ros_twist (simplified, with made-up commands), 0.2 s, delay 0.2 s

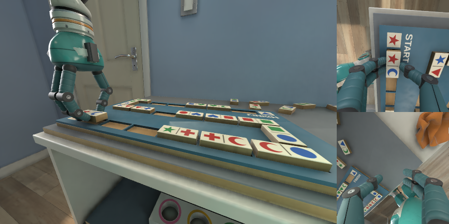R 335 -388 217, -1 0 -100, -87 -48 1, 44, tips 0 -31 146, 12 30 146, -12 30 147. L 406 208 52, -1 1 -100, 97 -26 -1, 25, tips 0 21 145, 12 -20 146, -12 -21 147. Base. Head 6 17. Camera 180 9 125, 95 10 -30, 10 -99 0

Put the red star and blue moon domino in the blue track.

right_twist: {linear: {x: 0.000, y: 0.000, z: 0.000}, angular: {x: 0.00, y: 0.00, z: 0.00}}
right_gripper: {position: 0.044}
right_thumb: {thumb_x: 0.000, thumb_y: 0.000, thumb_z: 0.000}
right_index: {index_x: 0.000, index_y: 0.000, index_z: 0.000}
right_middle: {middle_x: 0.000, middle_y: 0.000, middle_z: 0.000}
left_twist: {linear: {x: 0.000, y: 0.001, z: -0.006}, angular: {x: 0.00, y: 0.00, z: 0.00}}
left_gripper: {position: 0.010}
left_thumb: {thumb_x: 0.000, thumb_y: 0.000, thumb_z: 0.000}
left_index: {index_x: 0.000, index_y: 0.000, index_z: 0.000}
left_middle: {middle_x: 0.000, middle_y: 0.000, middle_z: 0.000}
cmd_vel: {linear: {x: 0.000, y: 0.000}, angular: {z: 0.00}}
head: {pan: 0.00, tilt: 0.00}
